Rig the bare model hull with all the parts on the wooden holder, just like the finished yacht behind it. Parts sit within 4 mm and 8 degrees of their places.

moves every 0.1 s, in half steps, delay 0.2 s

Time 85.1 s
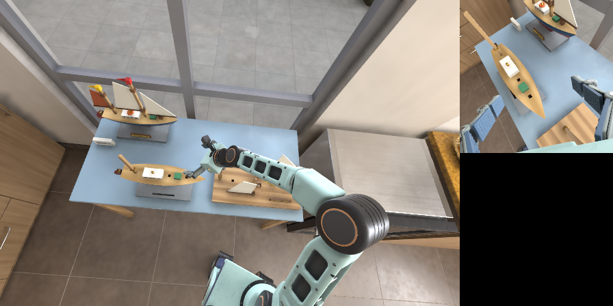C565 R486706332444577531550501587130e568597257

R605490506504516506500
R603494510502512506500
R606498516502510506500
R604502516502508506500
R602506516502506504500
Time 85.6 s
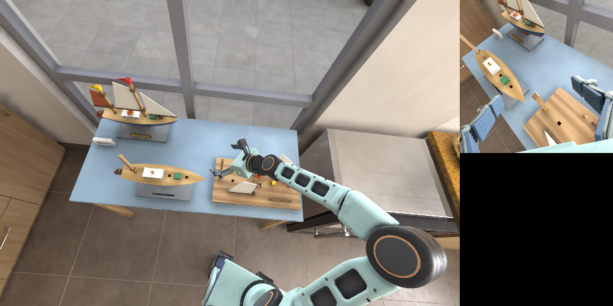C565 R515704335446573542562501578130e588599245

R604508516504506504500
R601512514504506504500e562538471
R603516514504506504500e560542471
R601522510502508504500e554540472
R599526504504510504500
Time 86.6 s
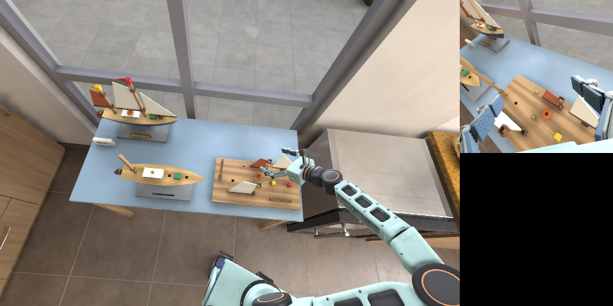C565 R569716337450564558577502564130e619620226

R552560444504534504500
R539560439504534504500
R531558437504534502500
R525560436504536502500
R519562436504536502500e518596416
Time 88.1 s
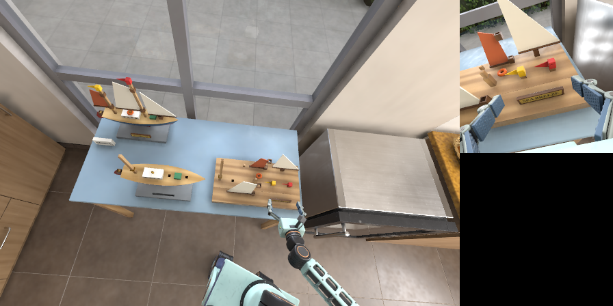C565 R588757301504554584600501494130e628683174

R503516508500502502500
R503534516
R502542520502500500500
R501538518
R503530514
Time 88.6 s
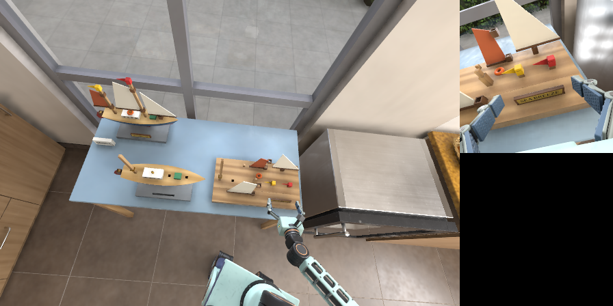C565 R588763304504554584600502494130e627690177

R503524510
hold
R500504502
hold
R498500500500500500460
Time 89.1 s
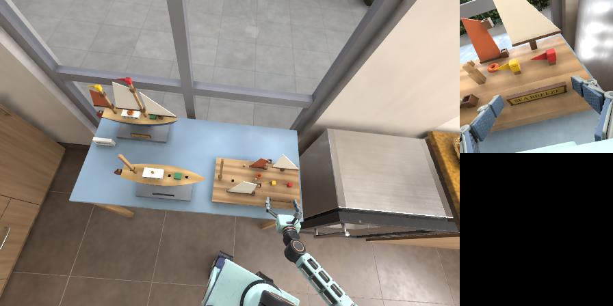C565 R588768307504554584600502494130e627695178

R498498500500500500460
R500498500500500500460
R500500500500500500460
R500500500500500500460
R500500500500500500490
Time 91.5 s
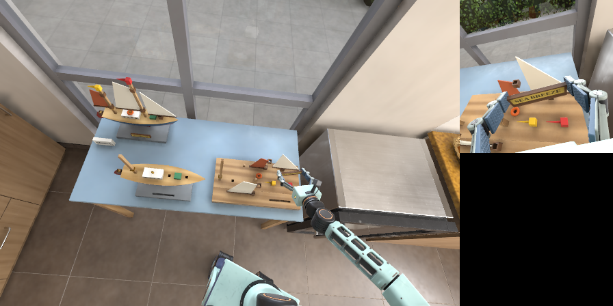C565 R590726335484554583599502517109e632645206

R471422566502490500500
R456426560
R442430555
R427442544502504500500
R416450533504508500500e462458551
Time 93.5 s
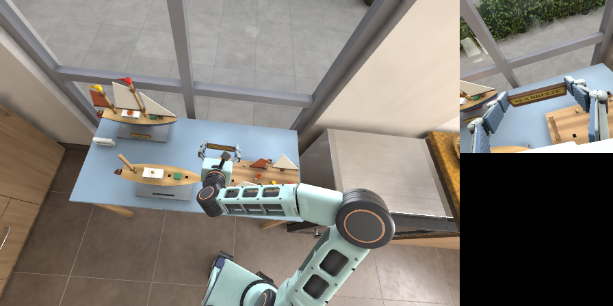C565 R502685335509551585599501489109e570603264

R424466432e438484501
R428466431498498500500e443482494
R428468427498496500500e445482490
R430478425498494500500e443488492
R430488425498492500500e441492495
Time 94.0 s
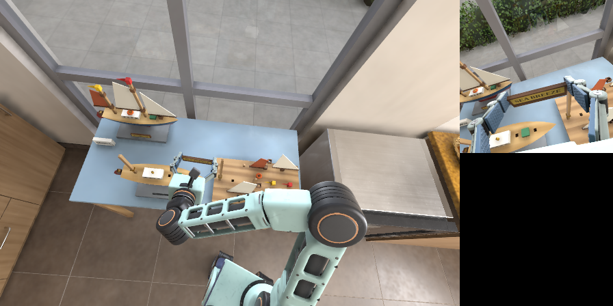C565 R482675316509553585599501489109e554598264

R431508433496492500500e438500503
R433528443496490500500e431512513
R439556461498492500500e426528526
R444576474498494500500e420544534
R449590488e421556538
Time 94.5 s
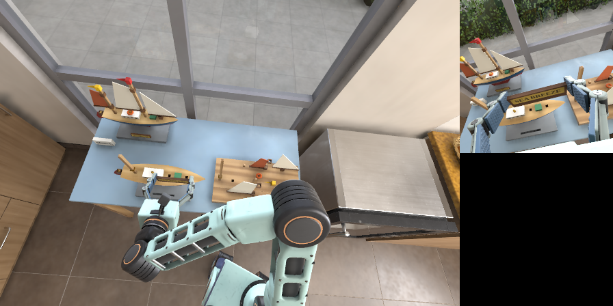C565 R464680299503554584600500496109e535600266

R456594499e427562538
R460600507498498502500e433568537
R463604511e439572535
R467604515e444574530
R469602516498500500500e448576524
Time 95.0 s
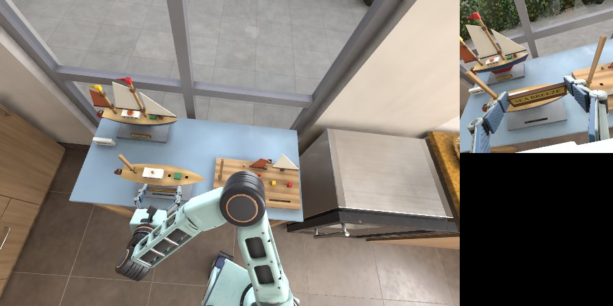C565 R452706298502555584600500497109e514618275

R471598518e455576520
R473600520
R475600520500500502500
R476602522500502502500
R476602522498502500500
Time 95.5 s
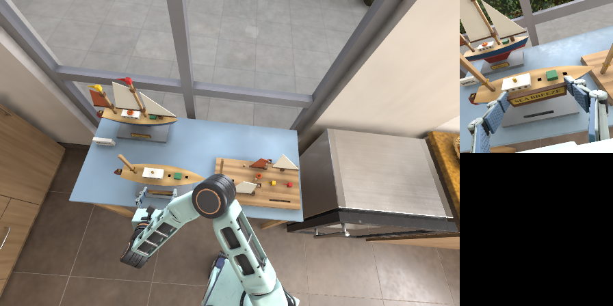C565 R444734303503555584600500496109e500639280

R478598522
R482592521498500502500
R483584519500502502500
R489564513
R495542508
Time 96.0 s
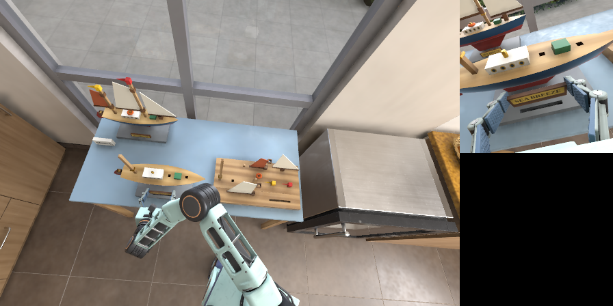C565 R439761309506555583600500493109e491661279

R498520504
hold
hold
hold
R502508502498500500500
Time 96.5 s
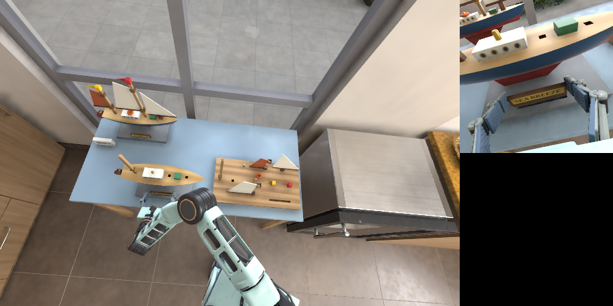C565 R438766309505555583600500494109e490665279

R502516504
R502518502498500500500
R500516500
R498516500
R498516500
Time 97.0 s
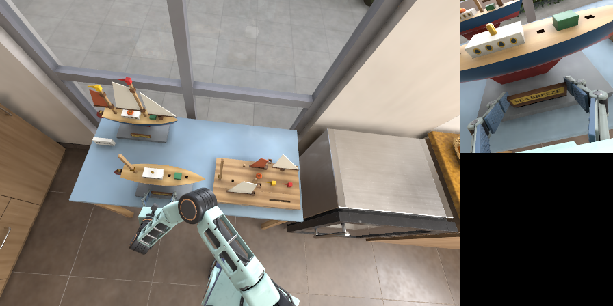C565 R438770310505556582600500494109e490667279

hold
hold
hold
R500500500500502498512
hold
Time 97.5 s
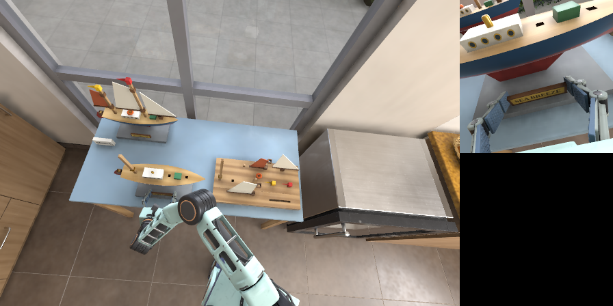C565 R438772310505556582600500494109e490669278

R500500500500500500500
hold
hold
hold
hold
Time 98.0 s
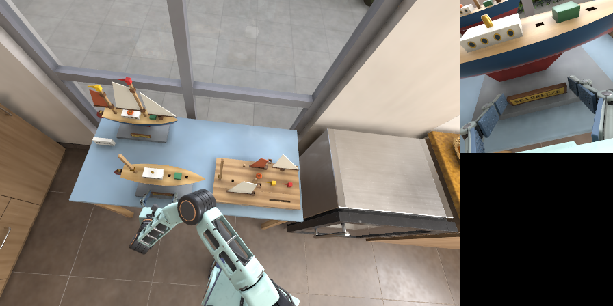C565 R438772310506556582600500493121e490669278

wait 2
R499482490
R499460482
R498444474
R502440472500500500460
R512436471500500500460
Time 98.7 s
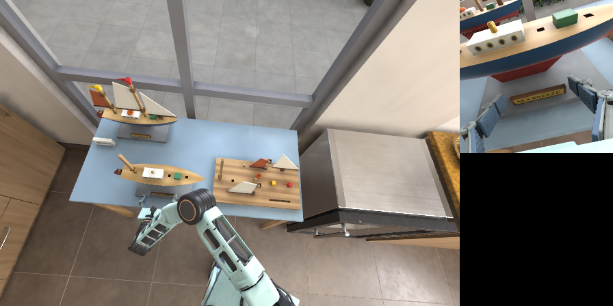C565 R438766307505556582600500493121e490663278

R530432474498502500460
R553434480496504500460
R575438488496504498460
R586446499496504498460
R589448509494504500460
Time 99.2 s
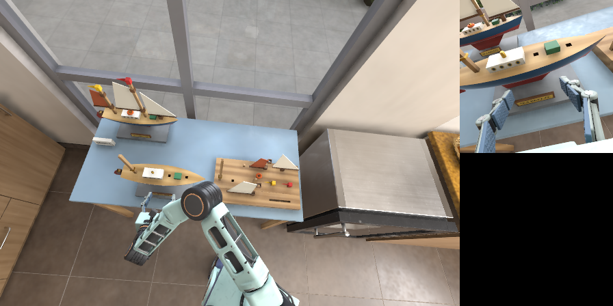C565 R446748300506558581600500493080e499647282

R592450517492504501473e592438519
R592452523492504499500e597440514
R592460525494502498500
R592468525
R599474528498500500500
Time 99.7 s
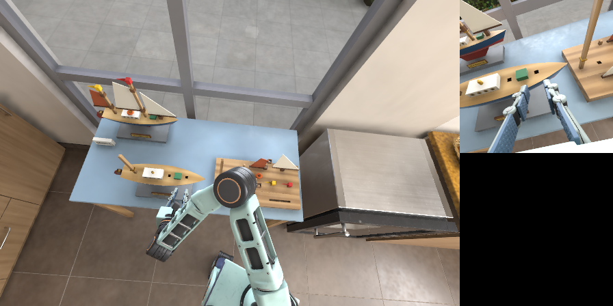C565 R470734304507563577600500491032e523630286

R601480528498498500500
R597484529
R595486529498498498500
R583492530498498498500
R567500533500498500500
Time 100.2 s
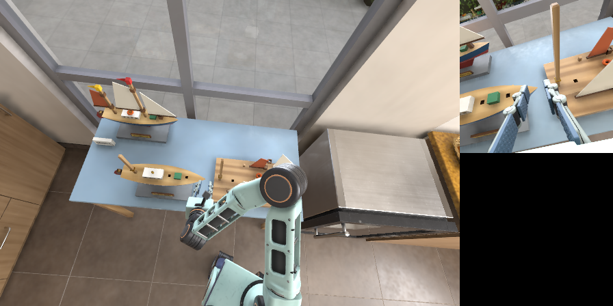C565 R497728312505565576600500493032e550616281

R539516541
R516528547
R503530542
R502522530
R501510516
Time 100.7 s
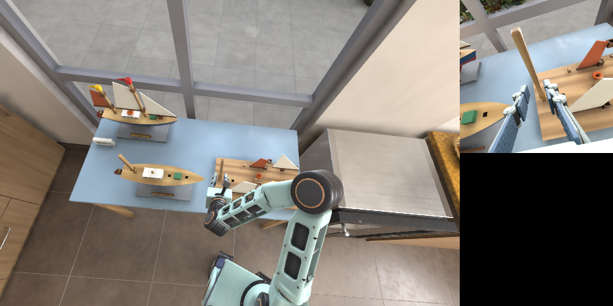C565 R509732323504565576600500494032e560618281

hold
hold
hold
R500518506
R501536514
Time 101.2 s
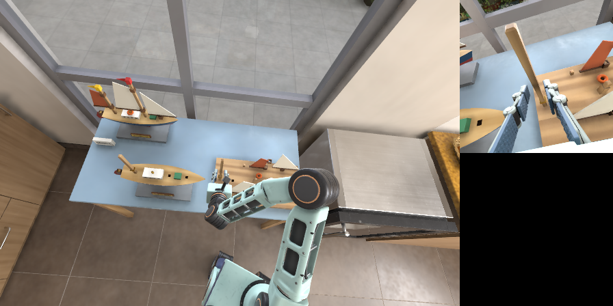C565 R509734326504565576600500494032e560619281

R499544518
R501540516
R501534512
R501524510
R500512504
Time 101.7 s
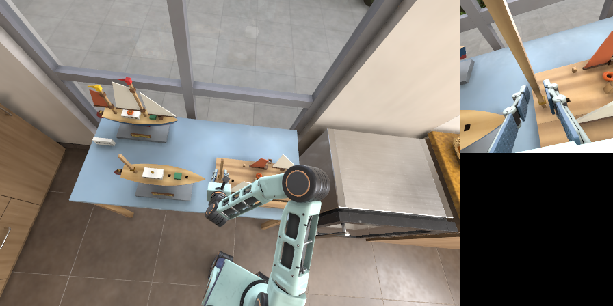C565 R509744330504565576600500494032e559629287

hold
R500500500
R500500500500500500468
hold
hold
hold
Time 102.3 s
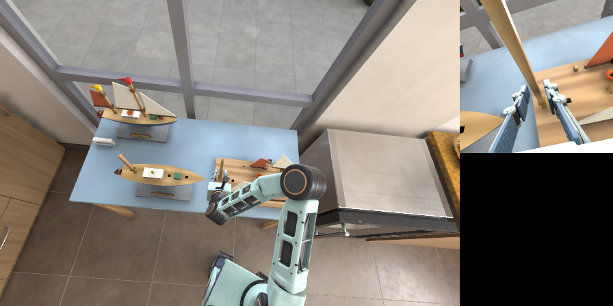C565 R509746331505565576600500494025e559631288

hold
hold
hold
hold
R500482500
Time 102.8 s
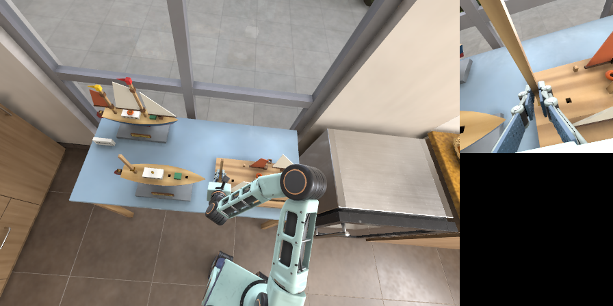C565 R509746330505565576600500494011e559631288

R500462500
R500452500
R496450500
R483438507
R467428513
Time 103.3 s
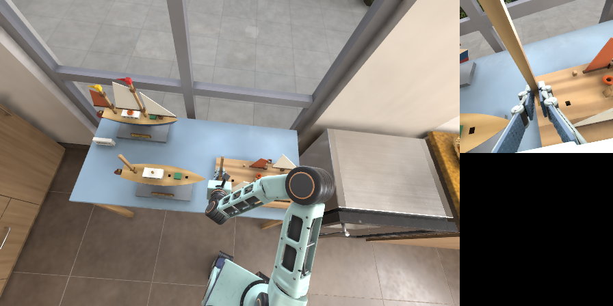C565 R509736331504565576600500494011e560621283

R445422518
R431428519e466464477
R419432516e461476485
R415436511502500500500
R414444501
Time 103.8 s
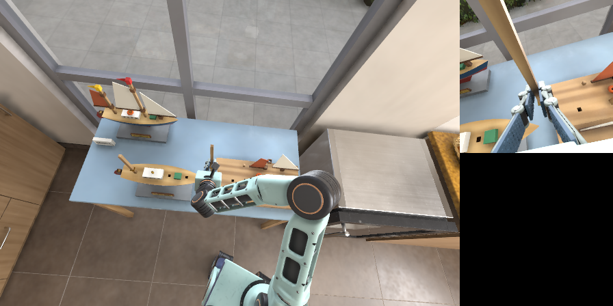C565 R493717335505565576600500494011e553609275

R405452493
R403464488
R398474484
R398488478500498502500
R402502476
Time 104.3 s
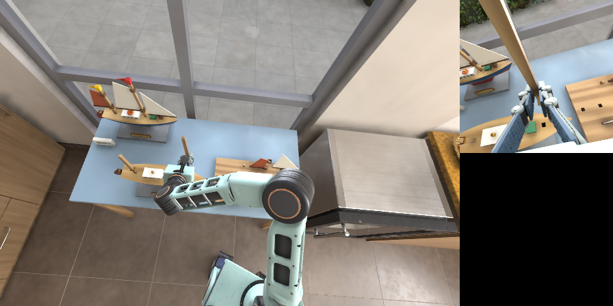C565 R468705332505565576600500493011e536609275

R418518476
R438532479e443542514
R465536487e463538515
R485534493
R496520498
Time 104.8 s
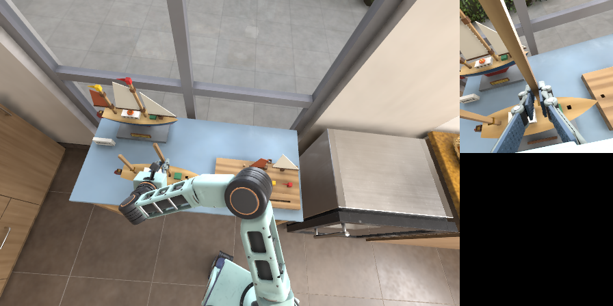C565 R448710326505565576600500494011e520619278

hold
R500500500
hold
R500502500
R500510498
R502518498498502498500
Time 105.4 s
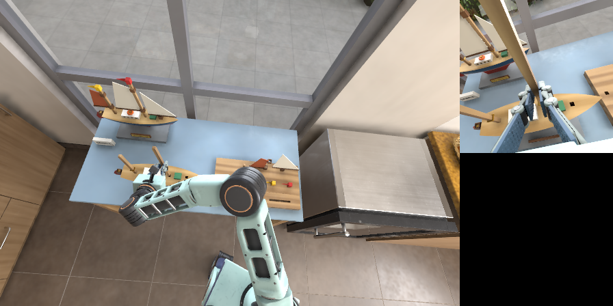C565 R447713326504565576600501494011e519620279

R502518500
R500516500500500500500
R500520500
R500526500
R500526500
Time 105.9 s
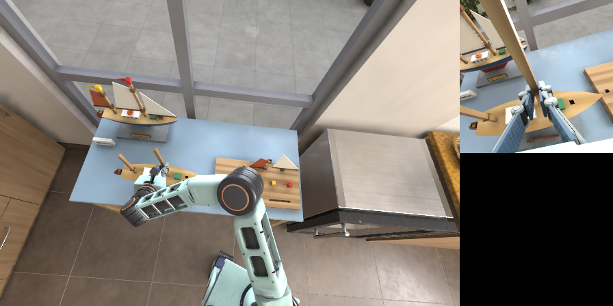C565 R448718326505565576600500494011e517623280

R500524500
R500514500
hold
hold
R500500498500500500512
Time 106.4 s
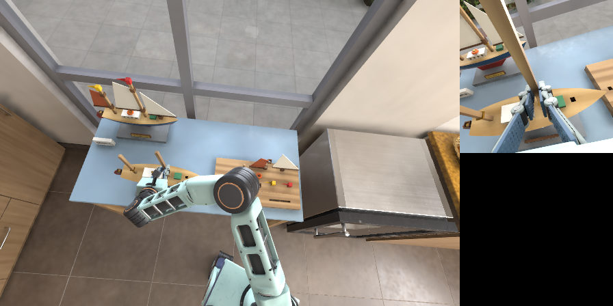C565 R448723326505565576600500494011e516626281

hold
R500500500
hold
hold
hold
hold
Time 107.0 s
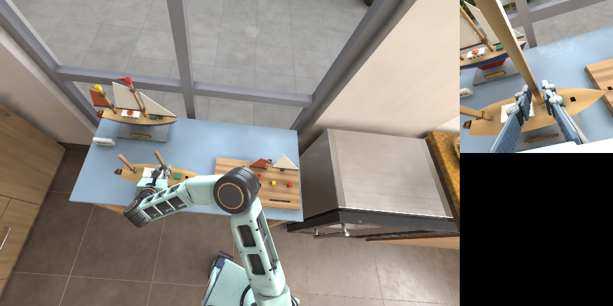C565 R448723326505565576600500494023e516626281

hold
R499480492
R499458482
R498444474
R498442470500500500516
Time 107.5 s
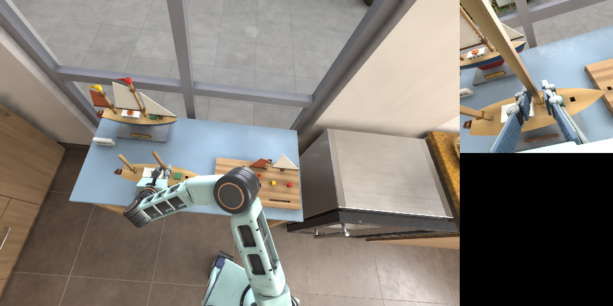C565 R448720325505565576600500494023e516623280

R497448460
R500460454
R509474461500496498500
R524488478498490498500e534478495
R552504504496484500500
